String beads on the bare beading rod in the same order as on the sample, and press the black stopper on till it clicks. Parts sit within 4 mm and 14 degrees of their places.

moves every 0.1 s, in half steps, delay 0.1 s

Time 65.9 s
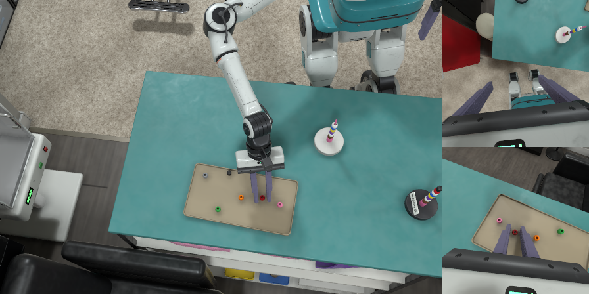C566 R509847354504586450400500492026e484770457 L634776445500600500401500488128e704722470

hold
R500500500500500500474
hold
hold
hold
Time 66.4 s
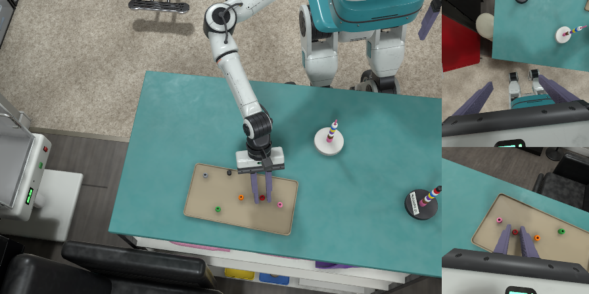C566 R509847354504586450400500492016e484770457 L634776445500600500401500488128e704722470

hold
hold
R502482501
R504460505
R514438512500496500500
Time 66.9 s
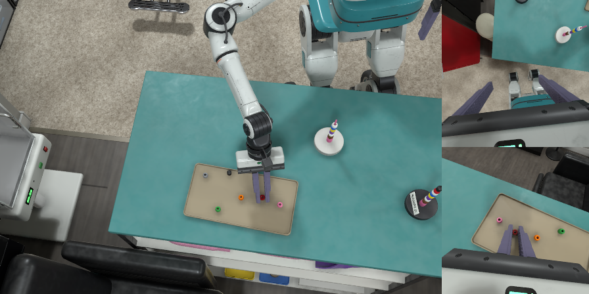C566 R510846355504586450400500492015e484770458 L634776445500600500401500488128e704722470

R526428523500494500500
R539422537500490500500
R552424547500488500500
R561432554503488499500
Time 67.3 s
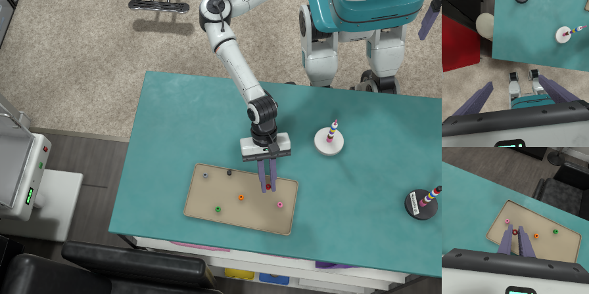C566 R515831360506586449401500488015e481766462 L634776445500600500401500488128e704722470

R566440559503488499500
R570448564501488498500e492482518
R572456567501488498500
R574460568503488499500
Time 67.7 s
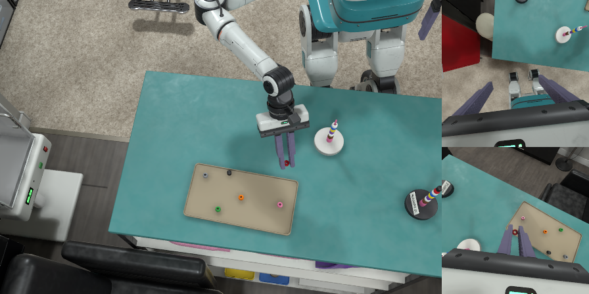C566 R529817372511586450402500479015e478763467 L634776445500600500401500488128e704722470

R576466569503488499500
R578472570502488501500
R578476570502488501500
R575482567501488498500
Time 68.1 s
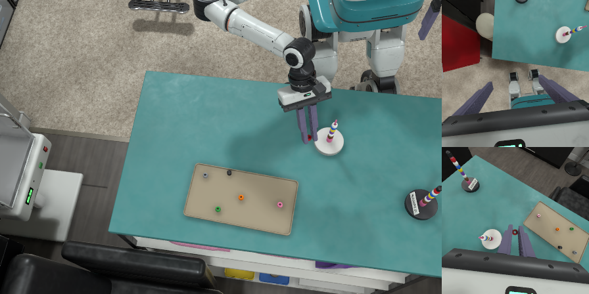C566 R545810387515586451404500471015e478761468 L634776445500600500401500488128e704722470

R566488562501490498500
R553494550503492499500
R538498535e509486487
R521500516e507488492
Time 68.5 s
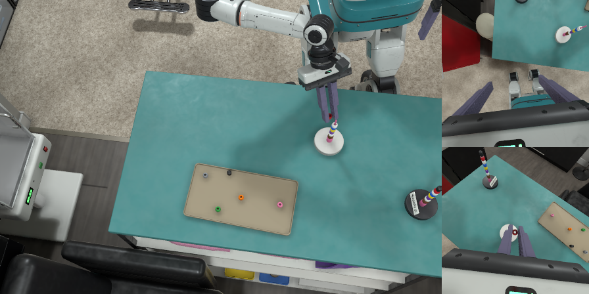C566 R559806400518586453407500464015e480759465 L634776445500600500401500488128e704722470

Re500494500
R500500500
hold
R501500498
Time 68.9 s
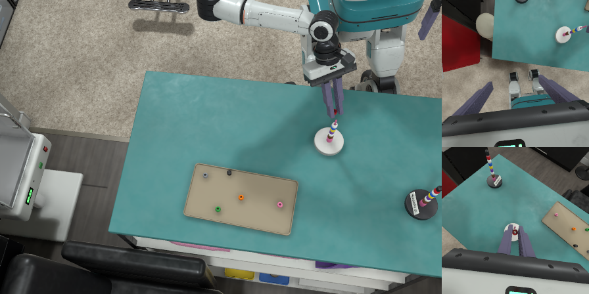C566 R561806403519586453407500463015e481757464 L634776445500600500401500488128e704722470

R506502489
R509502480
R509504480
R506506485
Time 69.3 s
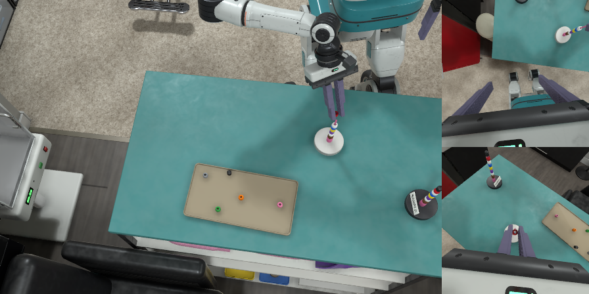C566 R562807400519587454407500464015e482756463 L634776445500600500401500488128e704722470

R502508492
R501510498498500499500
R500512500
R500514500
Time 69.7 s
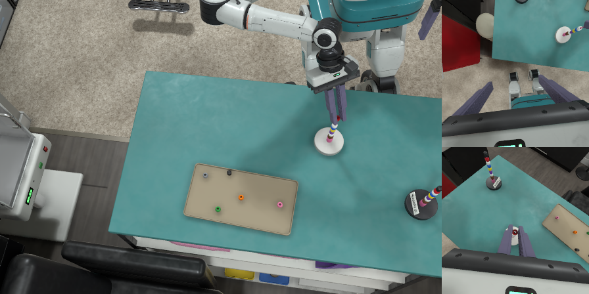C566 R563808398519586453407500463015e483757461 L634776445500600500401500488128e704722470

R500522500
R500528500
R500526500
R500516500500500500511
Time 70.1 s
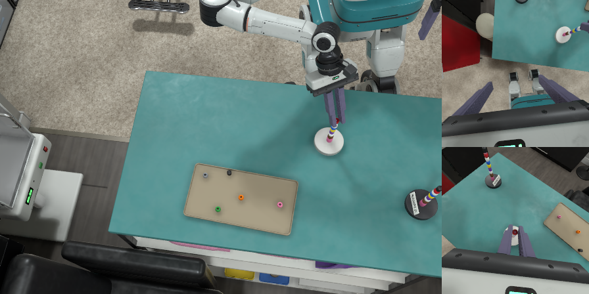C566 R563813398519586453407500463015e482758461 L634776445500600500401500488128e704722470

R500508500
hold
hold
hold
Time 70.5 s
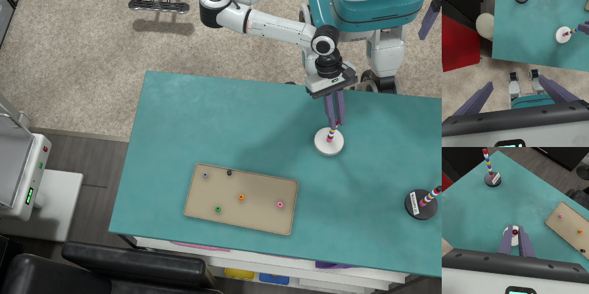C566 R563815398519586453407500463015e482759461 L634776445500600500401500488128e704722470

hold
hold
hold
R491500520
R480500541
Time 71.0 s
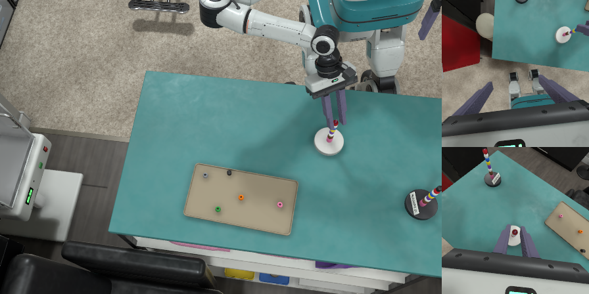C566 R563815399519586453407500463026e482759461 L634776445500600500401500488128e704722470

R460502549499504502500
R438506541499508502500
R418510516500512500500
R406514489503514499500
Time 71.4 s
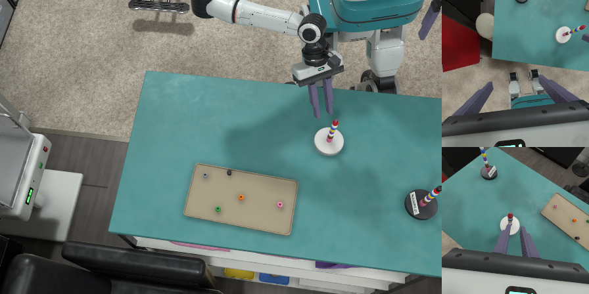C566 R553816408516586451406500467026e476763472 L634776445500600500401500488128e704722470

R405516470502516501500
R407516462502518501496
R407518458500518500500
R409520454500516500500
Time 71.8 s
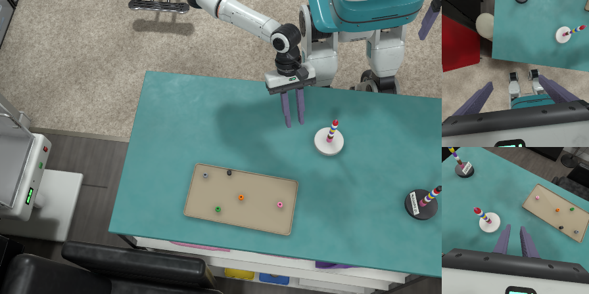C566 R532819401511586451402500479026e471769485 L634776445500600500401500488128e704722470

R411522453499516502500
R412522452499516502500
R413524450499516502500
R416528449499518502500
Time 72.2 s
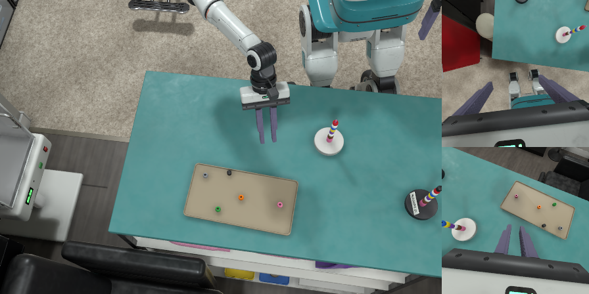C566 R512824391505587450400500491022e470770489 L634776445500600500401500488128e704722470

R418534450500518500500
R420536451500516500500
R426538457499516502500
R436540463499514502500
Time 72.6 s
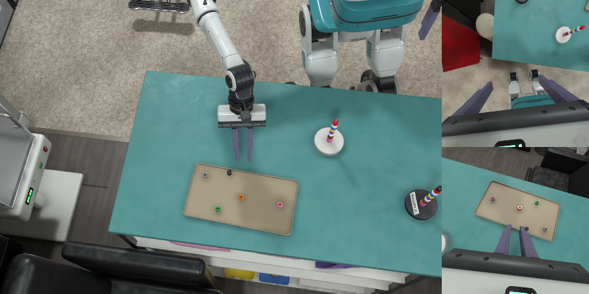C566 R494832380499587450400500503022e471770485 L634776445500600500401500488128e704722470

R454538472497510501500e505494482 Le502500501
R470530484497506501500
R486514492
hold
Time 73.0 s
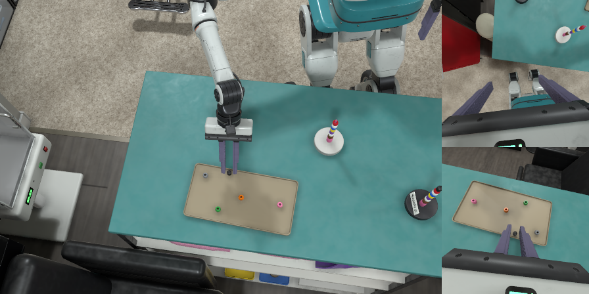C566 R485839375495586450400500510022e472769481 L634776445500600500401500488128e704722470

R500500500
hold
R500502500
R500518500500502500500
R500532500
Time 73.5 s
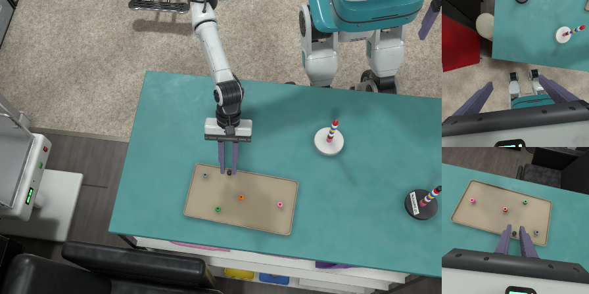C566 R485840375495586450401500510022e472769481 L634776445500600500401500488128e704722470

R500532500502502501500
R500526500
R500518500
R500510500
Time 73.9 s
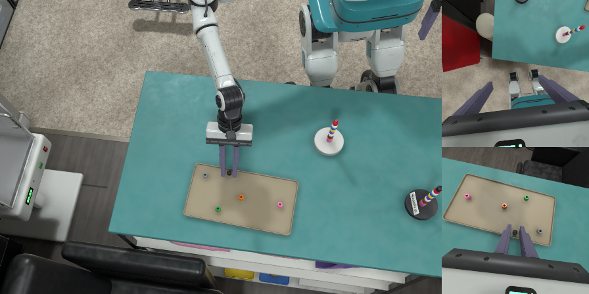C566 R485847375494587451401499511022e473770479 L634776445500600500401500488128e704722470

R500504500
R500502500
R500500500500500500477
R500500500
hold
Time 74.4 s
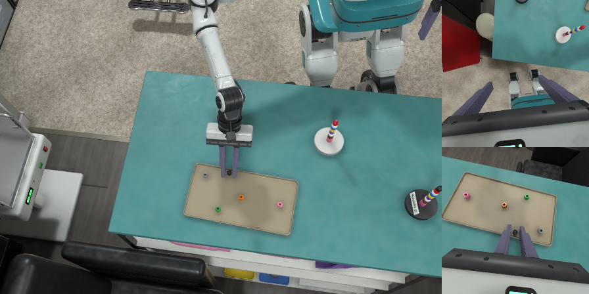C566 R485847375494587451401499511022e473770479 L634776445500600500401500488128e704722470

hold
hold
hold
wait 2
R502482501
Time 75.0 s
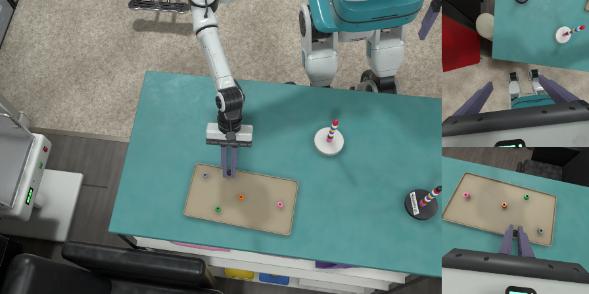C566 R485847375494587451401500511013e473770479 L634776445500600500401500488128e704722470

R507462504
R521442507500494500500
R537432511500490500500
R554428518501488498500
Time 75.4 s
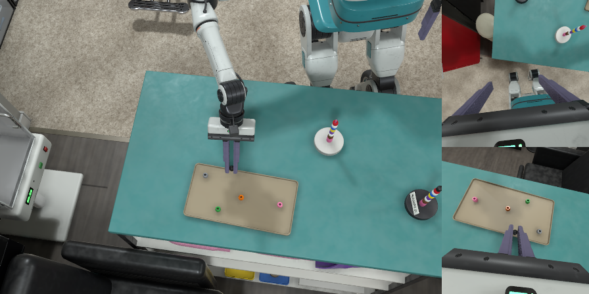C566 R488838376495586450400499508013e472770481 L634776445500600500401500488128e704722470

R567430523501484498500
R577438526500482500500
R582446529500484500500
R588452530501484498500
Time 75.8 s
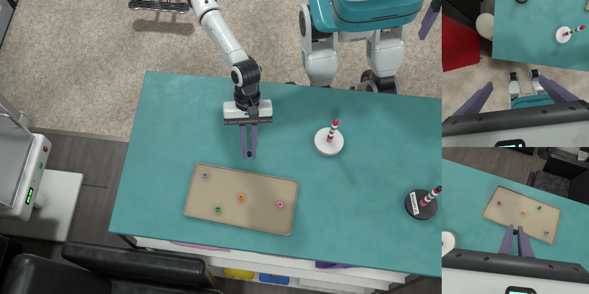C566 R503824381501586450400499497013e471769484 L634776445500600500401500488128e704722470

R590458531503484499500
R592462532502484501500
R595464532500484500500
R596470533501482498500e509480475
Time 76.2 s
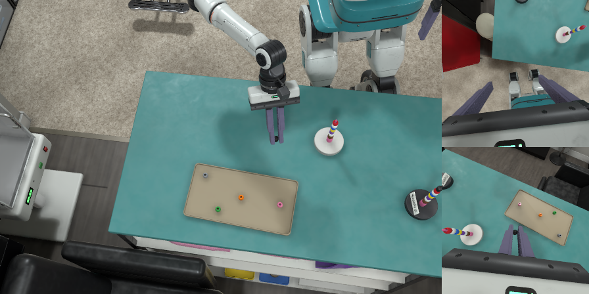C566 R523814388507587450401499485013e472767481 L634776445500600500401500488128e704722470

R595474534501482498500e511476472
R595476534501484498500e515476465
R596480533501484498500e520472459
R590486531500484500500e524474456
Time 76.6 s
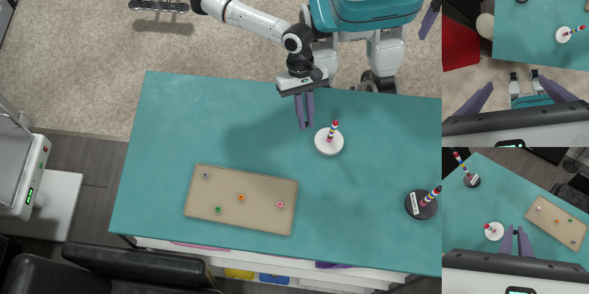C566 R544808396513586452404500473013e475762474 L634776445500600500401500488128e704722470

R582488529500486500500
R564494524501490498500
R546498516501492498500
R525500509
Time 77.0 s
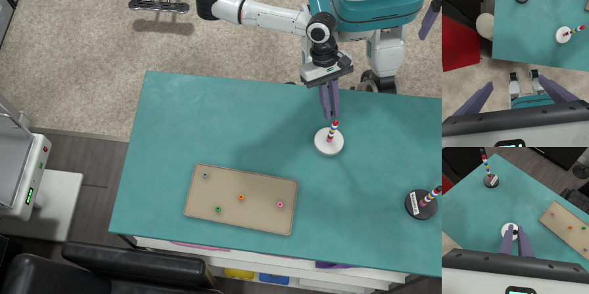C566 R560806402517587453406500465013e480757465 L634776445500600500401500488128e704722470

R508500502
hold
hold
R501500489
R506502481
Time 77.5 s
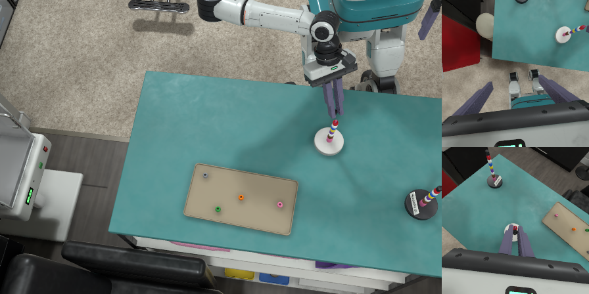C566 R562806402519587453407500463013e481757464 L634776445500600500401500488128e704722470

R507506479
R504508484
R502508492
R501508498
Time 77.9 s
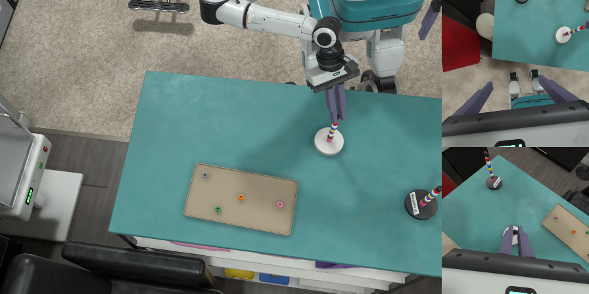C566 R563807398518587454407500463013e483756461 L634776445500600500401500488128e704722470

R500512500
R500514500
R500516500
R500516500
